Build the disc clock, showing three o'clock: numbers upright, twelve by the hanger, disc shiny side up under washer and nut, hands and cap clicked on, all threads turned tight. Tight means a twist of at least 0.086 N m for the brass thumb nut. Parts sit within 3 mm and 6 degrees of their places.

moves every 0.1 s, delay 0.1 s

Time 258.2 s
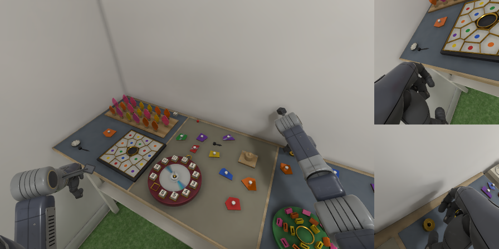C542 R614651373503599514600497502022t516521606i517573607m506543574r490540566l479539559e580605286 L404644330500600500538500407025t516481606i516425607m506456574r490460566l479461560e423635242

hold
hold
R499504499
R499509500
R499514501
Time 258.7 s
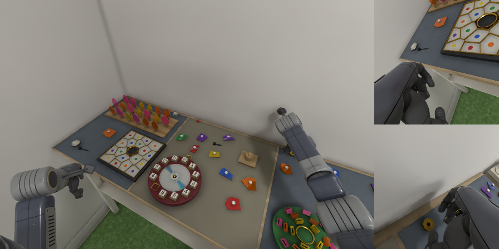C542 R614652372503599513600497502022t516521606i517573607m506543574r490540566l479539559e580605286 L404644330500600500538500407025t516481606i516425607m506456574r490460566l479461560e423635242

R499516501501500500500
R499513501
R499508500
hold
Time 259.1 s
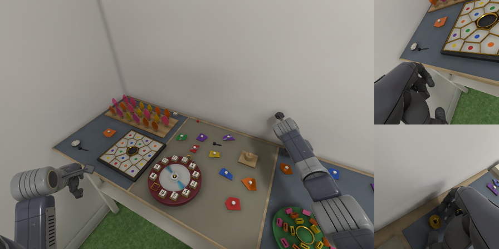C542 R614658373503599514600497502022t516521606i517573607m506543574r490540566l479539559e579605287 L404644330500600500538500407025t516481606i516425607m506456574r490460566l479461560e423635242

hold
Rt501504500i501496500
Rt501512500i501488500
hold
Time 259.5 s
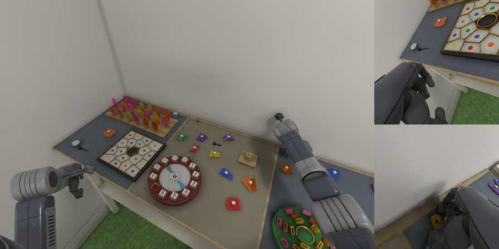C542 R614659374503599514600497502020t517522606i517571608m506543574r490540566l479539559e578605287 L404644330500600500538500407025t516481606i516425607m506456574r490460566l479461560e423635242

Ri500495500
Rt500498500i500499499
Rt500497499i501496498m501500498r500500499l500500499
Rt500500498i501493497m501500497r500500497l500500497
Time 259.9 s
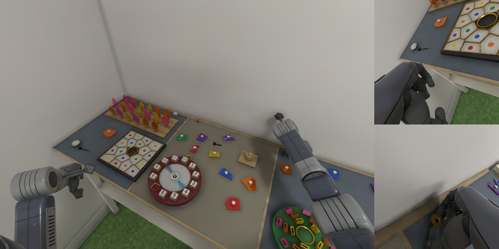C542 R614659374503599514600497502011t517528607i517565608m506543574r490540566l479539559e578605287 L404644330500600500538500407025t516481606i516425607m506456574r490460566l479461560e423635242

Rt500503498m500500497
Rt501507498i501493498m500500497r500500497
Ri501493498m500500497r500500497l501500498
Ri501492497m500500497l501501498
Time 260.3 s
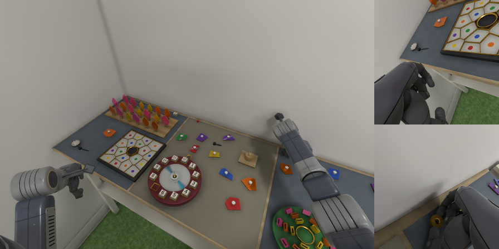C542 R614659374503599514600497502010t518528606i518563608m506543570r490540562l479540557e578605287 L404644330500600500538500407025t516481606i516425607m506456574r490460566l479461560e423635242

Rm500500497r500500497l500501498
Rm500500497r500500497l500500498
hold
R499498499m500500497r500501498l500500498
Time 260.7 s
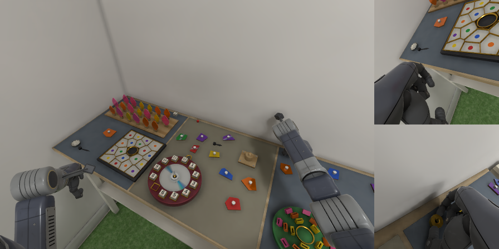C542 R614659374503599514600497502010t518528607i518563608m506543566r491540559l479540554e578605287 L404644330500600500538500407025t516481606i516425607m506456574r490460566l479461560e423635242

R498495498500499500500
R492491497500494500500
R483489495500487500500t499505497m500501499r499501499l500501499
R468488491500477500500e515520471
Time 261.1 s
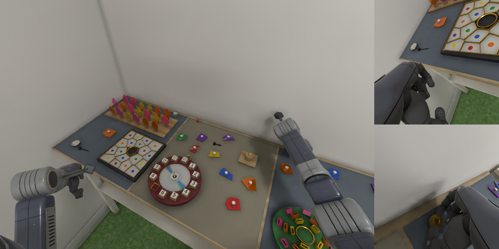C542 R612656373502599514600497509010t518528607i518563608m506543564r491541558l479540552e579606285 L404644330500600500538500407025t516481606i516425607m506456574r490460566l479461560e423635242

R456487488500467500500e515524463
R446489487500460500500m500501499r500501499l500501499e511524461
R441490486500457500500e508521464
R440490486500455500500e507516469
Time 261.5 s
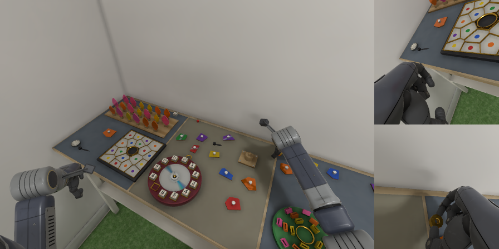C542 R592651368495599513582497556011t518528607i518563608m506545563r490542556l478542551e583616272 L404643330500600500538500407025t516481606i516425607m506456574r490460566l479461560e423635242

R440489487500455500500e507510475
R440490487500455500500e508504481
R440492487500454501500
R440494487500454501500
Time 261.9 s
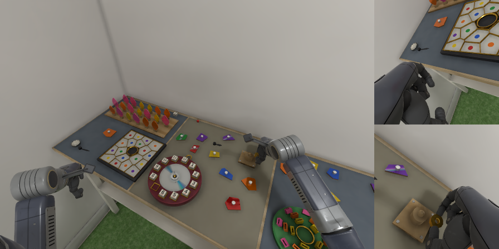C542 R567646362488599507529497596011t518528607i518563608m506545563r490542556l478542551e585621263 L404644330500600500538500407025t516481606i516425607m506456574r490460566l479461560e423635242

R440494488500455501500
R439495488500455501500
R439495487500455501500e506486516
R439495487500455500500
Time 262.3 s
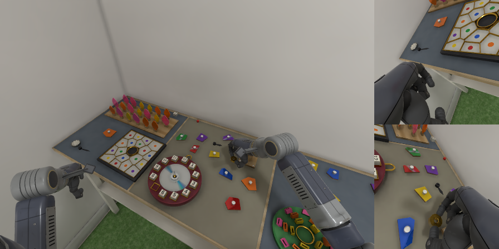C542 R541644356486599498462497593010t517529607i518563608m506545563r490542556l478542551e587618266 L404644330500600500538500407025t516481606i516425607m506456574r490460566l479461560e423635242

R439495488500455500500
R439495488500455501500
R439495487499455501500
R439495487500455501500
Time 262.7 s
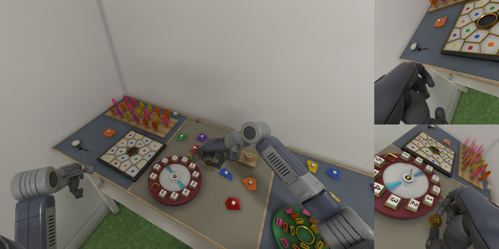C542 R515642350490599489412497548010t517529607i518563608m506545563r490542556l478542551e582610280 L404644330500600500538500407025t516481606i516425607m506456574r490460566l479461560e423635242

R439496487500456501500
R446497488500461501500
R455499489500467500500e463479521
R470501493501478500500e477485512
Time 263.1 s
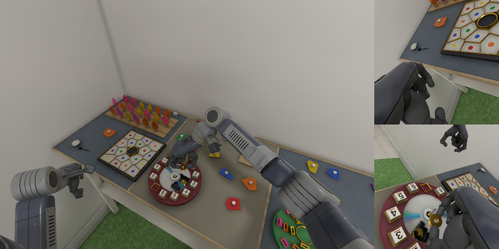C542 R491640344498599485401496488010t517529607i518563608m506545563r490542556l478542551e562599297 L404644330500600500538500407025t516481606i516425607m506456574r490460566l479461560e424635242

R483503497501488500500
R494503499
R498502500t499502498i501493497r500501500
R499501501500500500500t499500499i501495498m500500501
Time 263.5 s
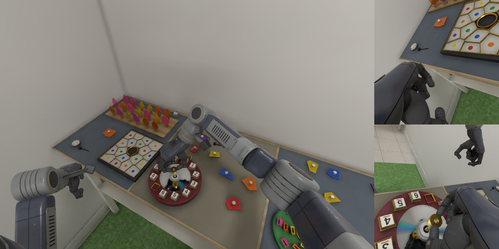C542 R485640342500599486404496472010t517529607i518563608m506545563r490542556l478542551e552594301 L404644330500600500538500407025t516481606i516425607m506456574r490460566l479461560e424635242

Rm500500502r500500501l501499501
Rr500499502l501499502
Rt500502499m500499502
R499501500
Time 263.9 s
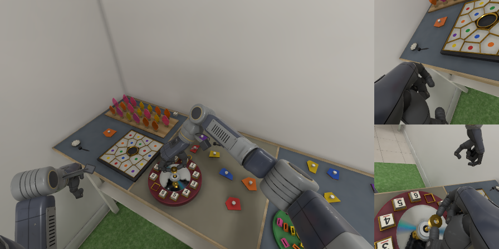C542 R485640343500599485404496472011t517528607i518563608m506545564r490542557l479541552e551594301 L404644330500600500538500407025t516481606i516425607m506456574r490460566l479461560e424635242

hold
R499502501
R499504502
R498506502
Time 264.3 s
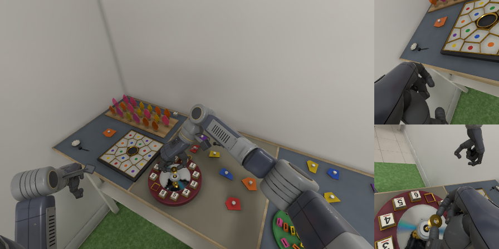C542 R485641343500599485404496472010t517528607i518563608m506544565r490542558l479541553e551594301 L404644330500600500538500407025t516481606i516425607m506456574r490460566l479461560e424635242

R498509501
R498514501
R499517501
R499516501
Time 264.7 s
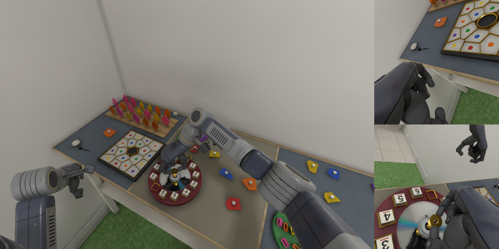C542 R485645343500599485404496472010t517528607i518563608m506544565r490542558l479541553e550595301 L404644330500600500538500407025t516481606i516425607m506456574r490460566l479461560e424635242

R499513500
R498508500
R498505500
hold
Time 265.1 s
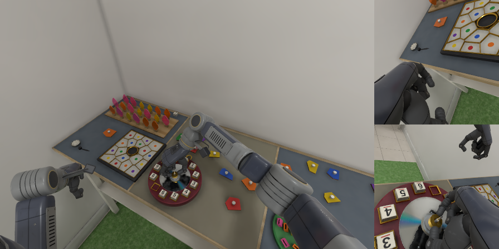C542 R485650343500599486404496472010t517528607i518563608m506544565r490542558l479541553e549597300 L404644330500600500538500407025t516481606i516425607m506456574r490460566l479461560e424635242

Rt500502498
Rt500503498i501494498m500501499
R499502500t500504498i501494497r499501499l500500499
Rt500502499i500497499m500500499r500500499
Rt500499500i500499500m500499501r501500500l500500501
Rt500498500i500501500r500500501l500500501
Rt500496501i500503500
Rt500495501i500504500
Rt499495501i499506500m500500502r500499501l500500501
Rt500499499m500500505r500500503l500500502
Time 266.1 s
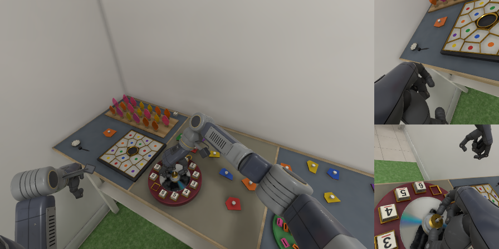C542 R485650343500599485404496472017t517524607i517567608m506544566r490542558l478541553e549597300 L404644330500600500538500407025t516481606i516425607m506456574r490460566l479461560e424635242

Ri500502499m500500506r500501504l501497503
Ri500500499m500500506r500501504l501498503
Rr500500502l501499504
R498501500502495501500r500500502
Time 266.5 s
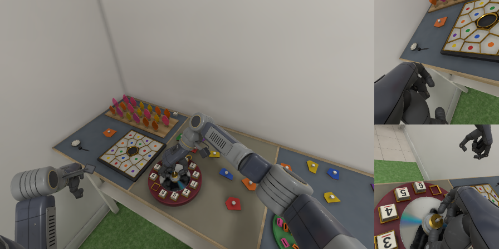C542 R485650343500599485404496472018t517523606i517570608m506544573r490543563l479539557e549597300 L404644330500600500538500407025t516481606i516425607m506456574r490460566l479461560e424635242

R498501500506488502500m500500501r500499501l500500502
R499500499509484503500t501508500i501492500r500498503l500500501
R500500499508484503500t500504500i500499500r500498502
R500501499506488503500t500505498i501495498m500500498r500499500l500500499
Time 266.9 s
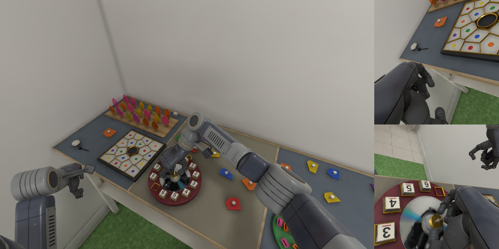C542 R485650343498600495411496455013t517527606i517566608m506543574r490541565l479539559e548596300 L404644330500600500538500407025t516481606i516425607m506456574r490460566l479461560e424635242

R498501500t499497500i500498500m500500501r500499500l500500501
R499502501500510500500t500501499i501495499m500500499r500500499l500500499
R499502501500531499500t500506498i501492497m500500497r500500497l501501498e546523483
R500502501500545499500t501511496i502489495
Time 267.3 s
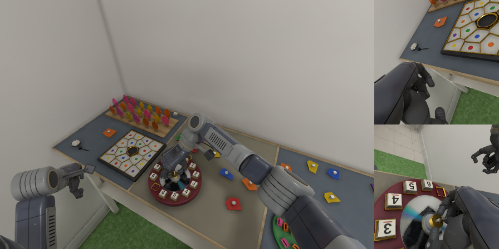C542 R486650343497600498409497459012t517527606i518564607m506543573r490540565l478539559e550598299 L404644330500600500538500407025t516481606i516425607m506456574r490460566l479461560e424635242

R501501500500549500500m500500497r500500497l501501497
R500501500500549500500t501511496i502488495m500500497r500500497
R500501499500548500500m500500497l500500498
R499501499500547500500m500500497r500500497l500500498
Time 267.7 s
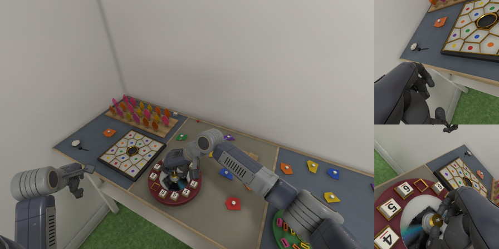C542 R486650344497600501405497530010t517529606i518564607m506544569r490540561l479540555e565609290 L404643330500600500538500407025t516481606i516425607m506456574r490460566l479461560e423635242

R498501499499547501500m500500497l500500498
R498501498500548500500t502511495m500500497r500501497l500501498
R498501498500549500500
R498501498499552500500i503487494m500501498l500501498e479511494
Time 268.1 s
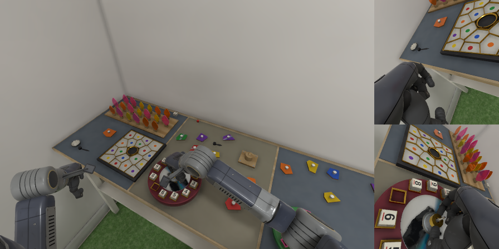C542 R486650343498600503447497585010t517529606i518564608m506544565r490541558l479541553e564617282 L404643330500600500538500407025t516481606i516425607m506456574r490460566l479461560e423635242

R498501498499556499500r499501499
R497501499500558499500
R497501499500558499500e457491510
R497501499499559499500m500501499r500501499
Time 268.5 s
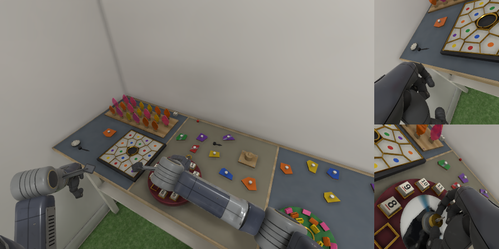C542 R486650343499600503527497596010t516529607i519564608m506545563r490542557l478541551e548618284 L404643330500600500538500407025t516481606i516425607m506456574r490460566l479461560e423635242

R497501500499558499500 L498502500
R496501500499555499500
R496501501499551499500
R496501501499538499500
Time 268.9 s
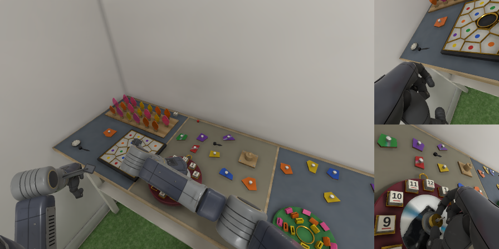C542 R487650342502600502590497544010t516529607i519564608m506546563r490542556l478541551e525609288 L404644330500600500538500407025t516481606i516425607m506456574r490460566l479461560e424635242

R496501501499519499500
hold
hold
hold
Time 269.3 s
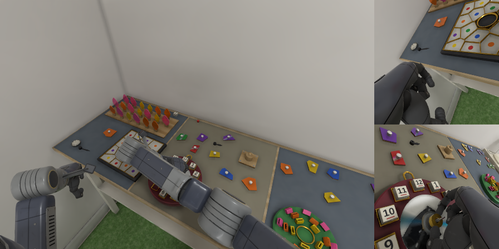C542 R486650342503600501598497520010t516529607i519564608m506546563r490543556l478541551e514602288 L404643330500600500538500407025t516481606i516425607m506456574r490460566l479461560e424635242

Rt501506498i500493497
Rt499500500i500499500
Rt500498500i500501500
Rt500497500i500503500
Rt500496500i500504500
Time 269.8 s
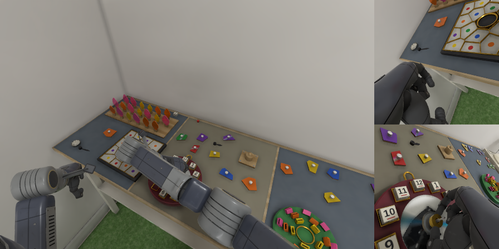C542 R486649342503600501598497520012t515528607i519565609m506546563r490543556l478541551e514601288 L404644330500600500538500407025t516481606i516425607m506456574r490460566l479461560e424635242

Rt500495499i499505499m500499503r500499502l500499502
Rt501498499m500498507r500497503l500499504
Rt501499500i499502500m500498507r500498506l500499503
R498501501500489500500i499500500m500499507r500499504l501499505
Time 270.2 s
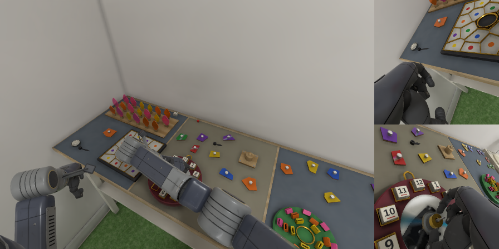C542 R486649342503600501598497520019t516523606i518570608m506544566r490541558l478541553e514601288 L404643330500600500538500407025t516481606i516425607m506456574r490460566l479461560e424635242

R499500501500469500500m500500505l501499504e546530501
R500501501500453500500r500500502l501499504
R500501500500446500500m500500502r500500502
R498500500500443500500r500500502e567529489
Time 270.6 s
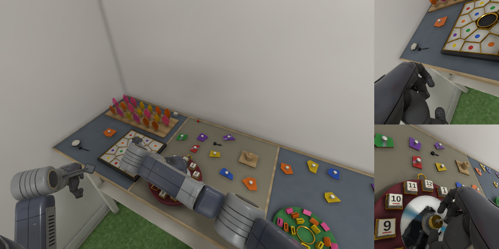C542 R487649343502600502582497557018t517523607i517570608m506543573r490540562l479539558e527609288 L405643330500600500538500407025t516481606i516425607m506456574r490460566l479461560e424635242

R497500500500442500500r500500502
R497500500500442500500r500500502e564518482
R497500501501442501500
R497500501501443501500e554506484
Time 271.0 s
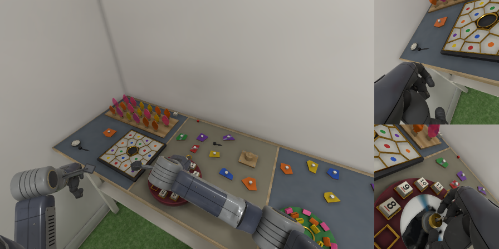C542 R487649343501600502510498599018t517523607i517570608m506543574r490540565l479539559e550618284 L404643330500600500538500407025t516481606i516425607m506456574r490460566l479461560e424635242

R497499502501446501500
R497499502500449501500
R497500502500451501500
R498500502500453501500
